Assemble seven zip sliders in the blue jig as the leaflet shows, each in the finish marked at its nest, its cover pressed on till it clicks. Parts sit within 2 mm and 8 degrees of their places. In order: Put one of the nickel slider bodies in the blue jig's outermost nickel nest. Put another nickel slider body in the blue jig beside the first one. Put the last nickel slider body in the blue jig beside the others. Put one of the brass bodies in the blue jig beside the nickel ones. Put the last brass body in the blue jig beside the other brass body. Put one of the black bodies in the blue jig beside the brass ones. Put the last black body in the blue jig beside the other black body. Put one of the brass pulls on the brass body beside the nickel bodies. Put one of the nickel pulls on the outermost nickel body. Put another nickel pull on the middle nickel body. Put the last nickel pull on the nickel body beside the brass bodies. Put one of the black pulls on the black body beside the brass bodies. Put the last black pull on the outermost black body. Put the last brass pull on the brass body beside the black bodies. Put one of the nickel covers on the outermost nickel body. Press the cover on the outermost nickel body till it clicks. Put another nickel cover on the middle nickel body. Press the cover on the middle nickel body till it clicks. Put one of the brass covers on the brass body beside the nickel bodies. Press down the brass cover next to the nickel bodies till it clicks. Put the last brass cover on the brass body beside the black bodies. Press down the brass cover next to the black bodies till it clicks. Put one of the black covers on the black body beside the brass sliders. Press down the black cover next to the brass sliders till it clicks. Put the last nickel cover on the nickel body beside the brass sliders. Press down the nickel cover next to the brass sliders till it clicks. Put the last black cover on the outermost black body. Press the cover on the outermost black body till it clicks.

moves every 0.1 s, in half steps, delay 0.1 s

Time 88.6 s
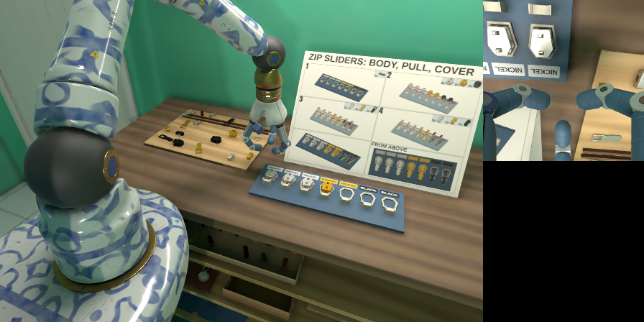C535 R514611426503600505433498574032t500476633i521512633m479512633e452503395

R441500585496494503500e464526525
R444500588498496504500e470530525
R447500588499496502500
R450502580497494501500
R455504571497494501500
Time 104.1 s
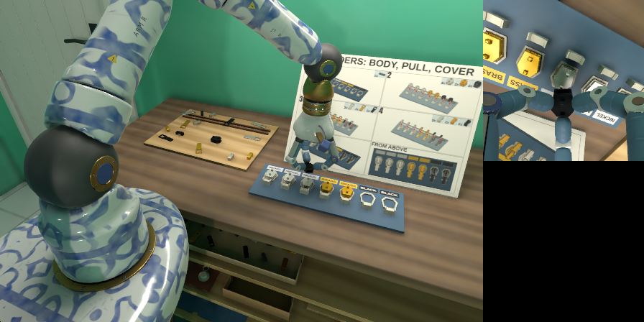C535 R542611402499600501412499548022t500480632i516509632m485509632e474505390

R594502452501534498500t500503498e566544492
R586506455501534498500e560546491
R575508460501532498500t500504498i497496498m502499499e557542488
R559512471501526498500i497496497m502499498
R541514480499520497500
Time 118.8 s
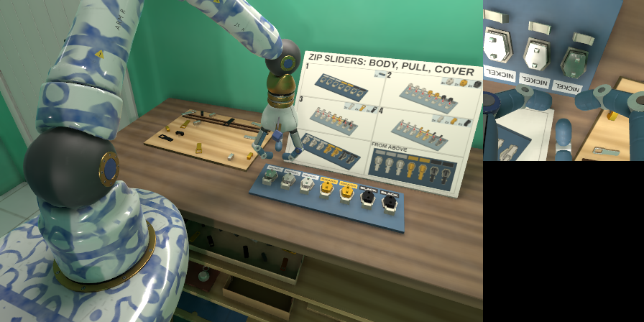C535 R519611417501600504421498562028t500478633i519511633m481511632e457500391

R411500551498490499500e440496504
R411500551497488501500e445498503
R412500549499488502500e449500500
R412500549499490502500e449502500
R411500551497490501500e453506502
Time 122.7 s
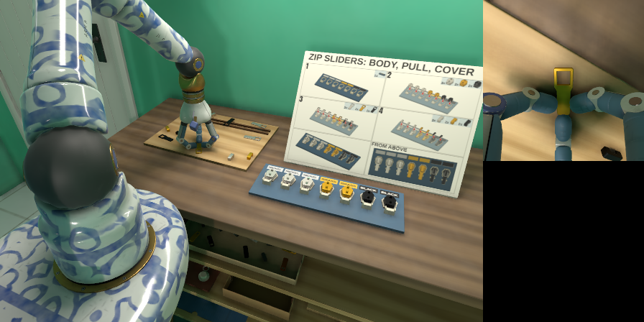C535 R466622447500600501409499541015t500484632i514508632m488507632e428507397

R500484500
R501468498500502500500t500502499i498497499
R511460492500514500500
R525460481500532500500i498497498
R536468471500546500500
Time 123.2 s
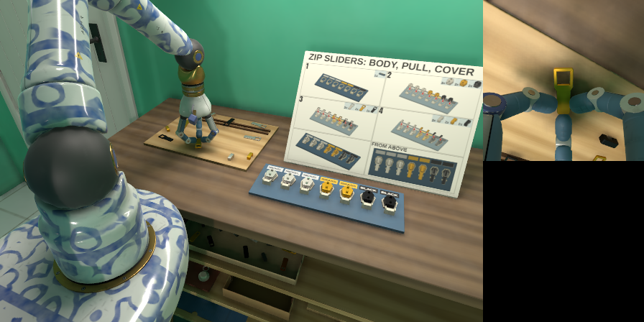C535 R468615445500600501413499549015t500484632i514508633m488507632e428502393

R544480464497558501500e500494496
R549488459497564501500e501502503
R550496460498564499500e506504505
R550498460498564499500e509506509
R550498460497564501500e510508511
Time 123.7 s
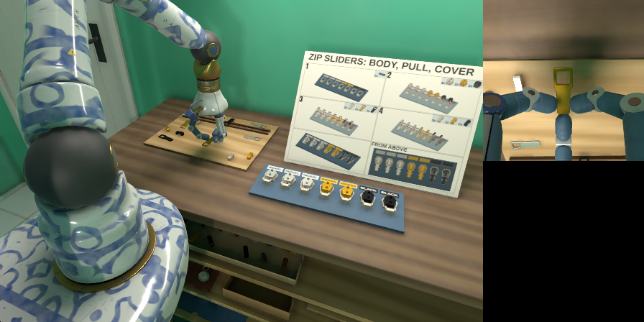C535 R481611435499600500453500588015t500484632i514508632m488507632e429502393

R550500460496564498500
R551500458496564498500
R551500458498564499500
R550500460496564498500e515518519
R550500460496564498500e515522520
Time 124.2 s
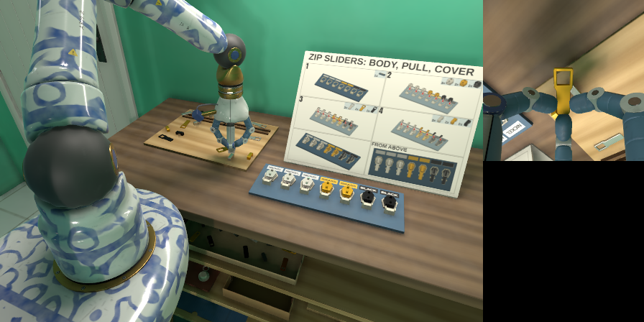C535 R495611423499600498514502599015t500484632i514508632m488507632e434505397

R550500460497564496500e520520518
R551498458496564498500m500500501e523520518
R550498460496564498500e526522519
R550500460497564496500m501499499e529522518
R550500460497564496500e531524519
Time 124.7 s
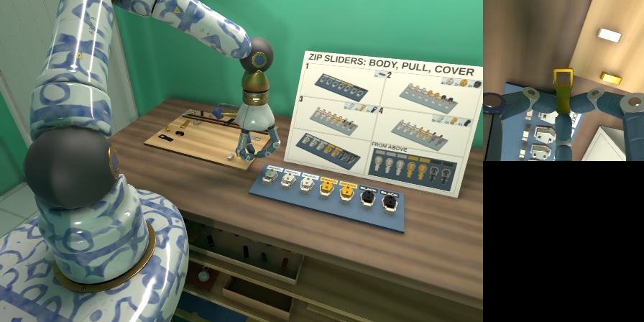C535 R509611412498600496570504572015t500484632i514508632m488507633e441511402

R550500460497564496500e533526518
R550500460497564496500e537526516
R550498460497564496500e540528515
R550500460497564496500e540528513
R550500460497564496500e543528512
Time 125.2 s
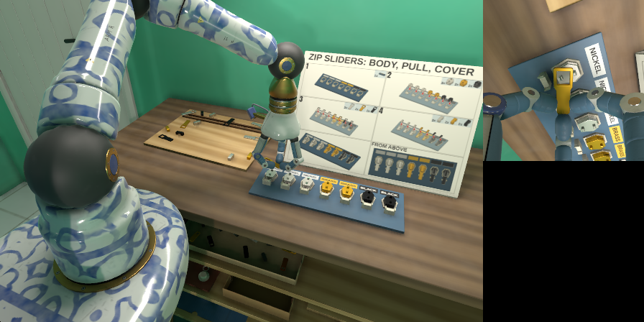C535 R524611401497600494599503517015t500484632i514508632m488507632e451518407

R550500460497564496500e547528509
R550500460495564496500e546528506
R550502460495564496500e549530504
R548504461496564494500e547532503
R544506464496564494500e544530501
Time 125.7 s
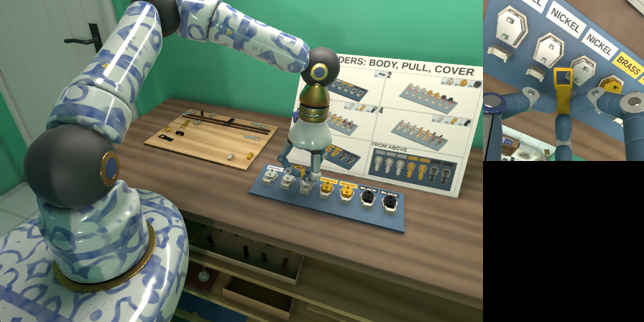C535 R536611391496600492592501461015t500484632i514508632m488507632e462525408

R536508471497558496500e538526499
R527510480497546496500m500499500e529524499
R516506485497530496500e515516501
R505502494499514497500
hold
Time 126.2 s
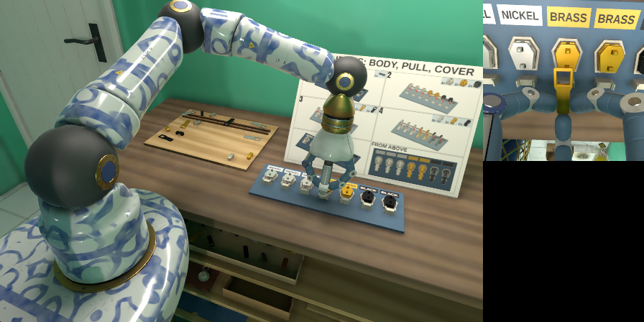C535 R546613383495599491563496422015t500484633i514508632m488506632e472532408

hold
hold
R503504504496500505500
R504512506490500506500
R502516505
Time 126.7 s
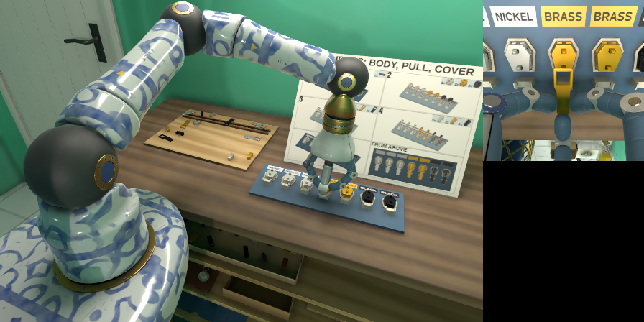C535 R546614384493599489562495422015t500484633i514508632m488506632e472533408

R501514503497500501500
R500510500
R500506500
R500502500t500503498m500501500
Rt500502499i498498499
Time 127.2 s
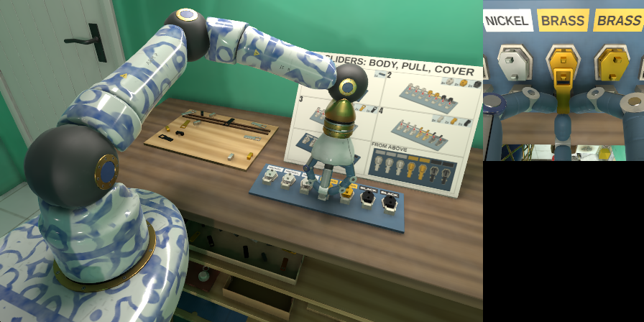C535 R546617384492599486562494422015t500484632i514508632m488506632e473536409

R500500500t500501500i499499500m501500500
Rt500499500i501500500m499500500
Rt500498500i501501500m498500500
Rt500497500i502501500m497501500
Rt500496500i504502500m495503500
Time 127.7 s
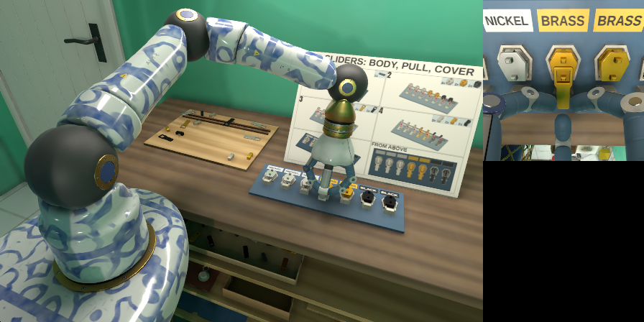C535 R546617384492599486562494422018t500482633i515509633m486507632e473536409

hold
hold
Ri501501500m499502501
hold
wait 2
R500488500
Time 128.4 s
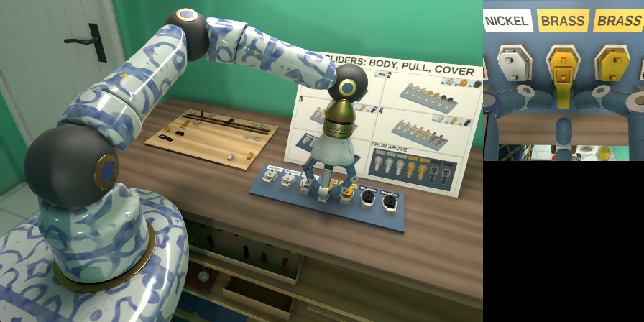C535 R546617384492599486562494422026t500479633i518510633m482511633e473536409

R496476503
R484472519502496501500
R468474538502492501500t500501500i499500500m500499500e461484508
R453480557504486500500e442488514
R441488572504484500500
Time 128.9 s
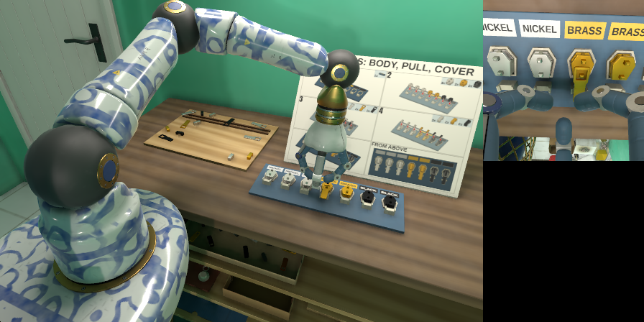C535 R539611392494599488567495426025t500480633i517511633m482510633e465531410

R439496577504484500500
R438500579505484498500
R436500578507484499500e431492505
R436500578506482501500e437498503
R439500577504482500500e442498501
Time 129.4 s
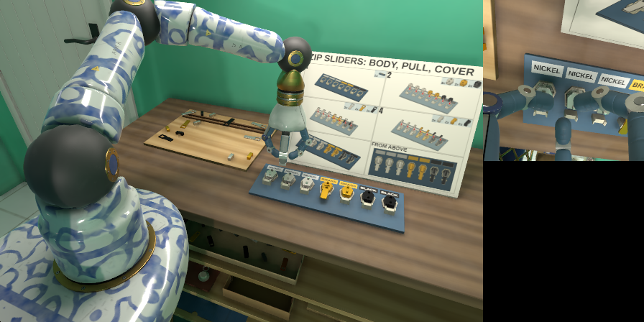C535 R521610414496600492578498438024t500480633i517510633m482510633e445529412

R442500579504484500500e450496498
R445500582507484499500e453500497
R450500585507484499500e463504498
R458498591506482501500e478508500
R469500592506482501500
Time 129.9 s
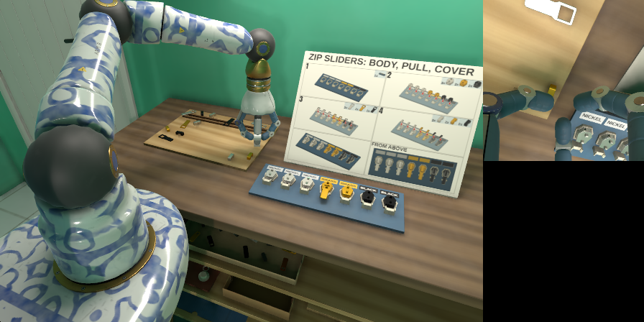C535 R507610438498600496587500451024t500480633i517510633m482510633e434530412

R476506586507484499500
R482508578507484499500
R488510563505486498500
R493512543504488500500
R497508521504494500500
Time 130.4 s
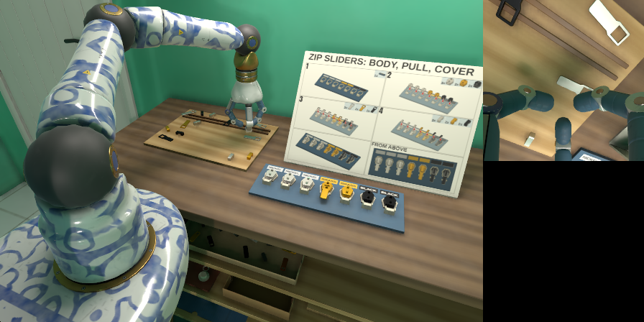C535 R502612456499600500593500463024t500480633i517510633m482510633e434533413

hold
R500498500
hold
R500502500
R501514498e500512504
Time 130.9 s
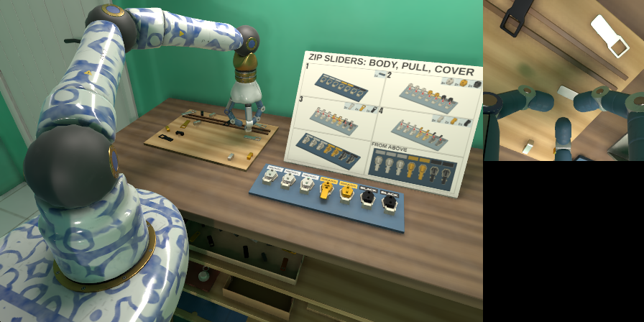C535 R501613458499600501594501465024t500480633i517510633m482510633e435534414

R503528499497498501500e504520506
R502536501e505522507
R502536501e504522506
R500526500500498500500
R500518500
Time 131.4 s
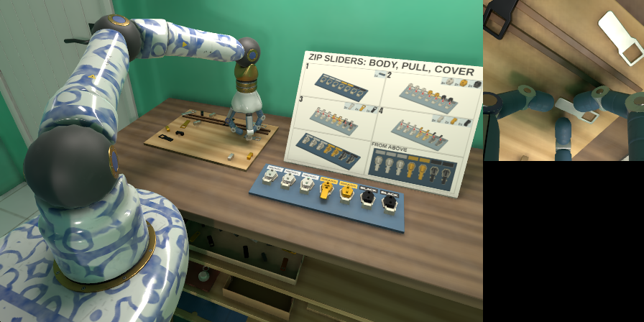C535 R502622458499600500594501466024t500480633i517510633m482510633e436539415

R500508500
hold
Ri501500501
hold
Rt500503500i499499501m503499500
Rt500505500i497498501m505498500
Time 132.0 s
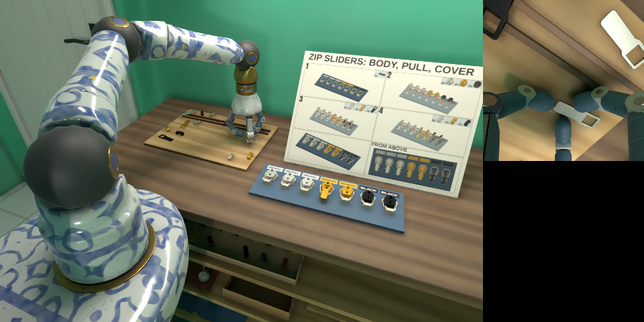C535 R502622458500600500594500466023t500481633i517510632m483510633e436539415

hold
Rt500504500i496497500m504497500
Rt500504500i495497500m504497500
Rt500504500i495497499m504497500
Rt500500499i498499498m502499498
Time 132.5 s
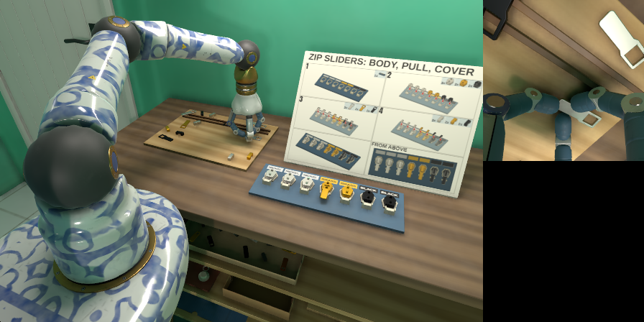C535 R502622458500600501594500466013t500487633i515509634m488506634e436539415

Rt500500499i497498497m504499497
hold
hold
R498498499
R498488499m504500497
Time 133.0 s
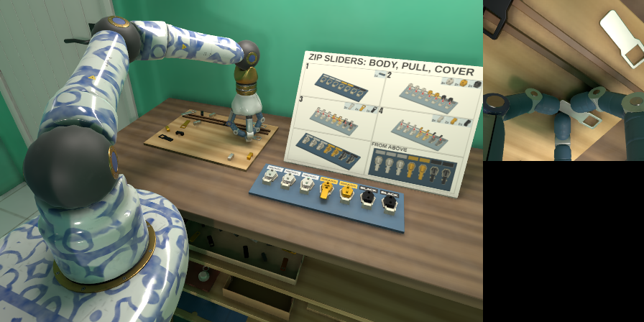C535 R502622458500600500594500466014t500487632i515509633m488506633e436539415

R500468496497496501500
R502454486497490501500
R508458460497472501500
R513468431496452503500i496499498e493462488
R515480418496442505500
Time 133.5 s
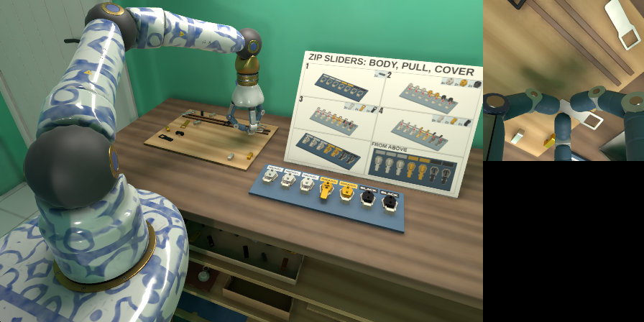C535 R503613451499600499598501482013t500487632i515508633m488506632e435533413

R515492414494438504500
R516498412494438504500
R516498412493438505500e511468486
R517500410493438505500e514470485
R518500411495436506500e519468485
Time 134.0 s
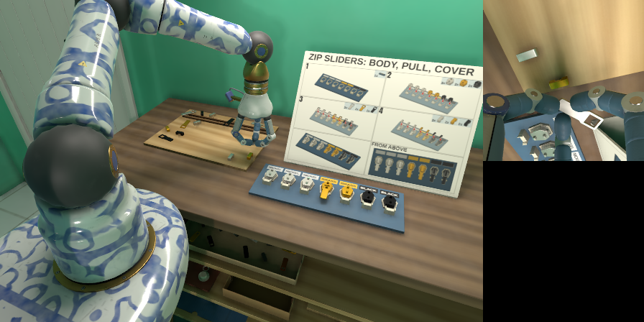C535 R508611425497600494589505545014t500487632i515508633m488506632e436520408

R517500413495436506500
R517502415495438506500
R515504418494438508500m504500499
R513506426496440509500i495500498e528476483
R512508443497448507500i496499498m503499498
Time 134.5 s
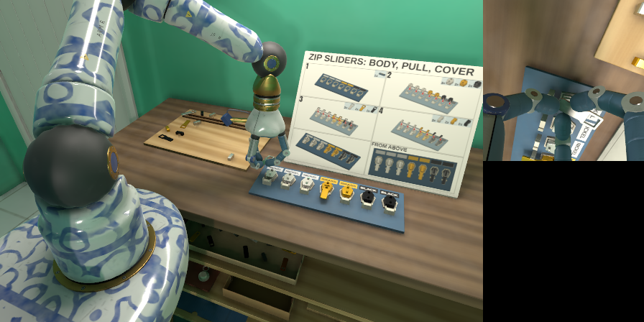C535 R512612404496599489553511584013t500487632i515508633m488506633e443512403

R507508461497460505500m503499498
R503504479496480503500
R501500494498494499500
hold
hold
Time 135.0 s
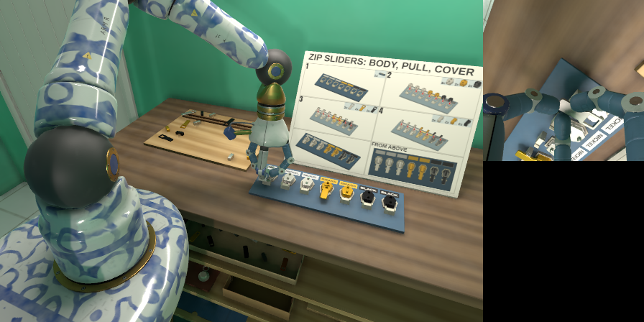C535 R514613397496599487530514594013t500487632i515508633m488506633e447509401

R502508501499502506500
R501514503499504511500
R502516501t500501499
R500514500501502503500
R500510500
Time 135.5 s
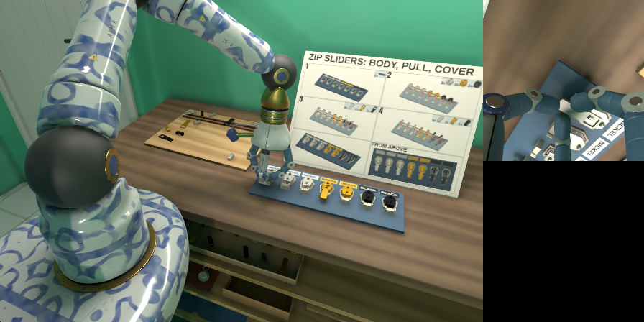C535 R513616397491599486532516594013t500487632i515508633m488506633e450511402

R500506500
hold
Ri497499499m502500499
R500500500t500501500i499500500m501500500
Rt500499500i501500500m499500500
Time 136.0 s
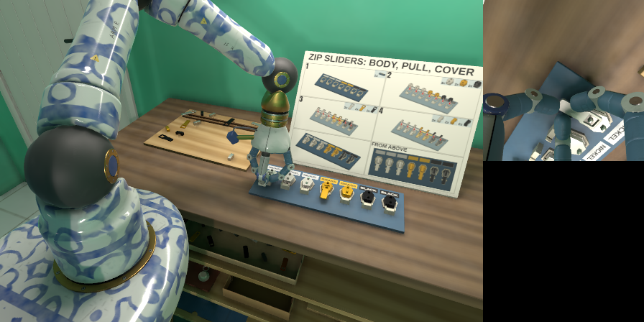C535 R513617397491599487532516593013t500487632i515508633m488506633e451511402

Rt500498500i501501500m499501500
Rt500497500i502501500m498501500
Rt500494501i504503500m494504500
Ri502502500
Rt500496501
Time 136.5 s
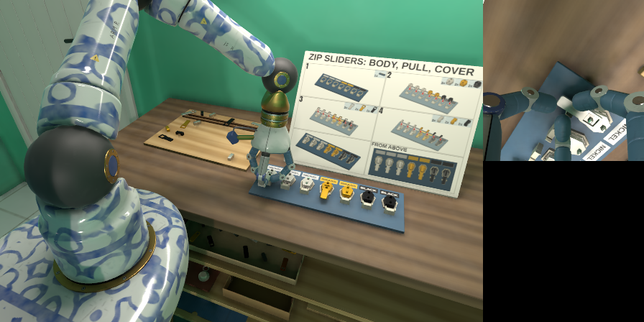C535 R513617397491599487532516593023t500481633i518510633m483509633e451511402

Rt500498500
Rm500501500
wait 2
R500488500
R498476504t500499500i501500500m499500500
R485472522500504500500e472494498
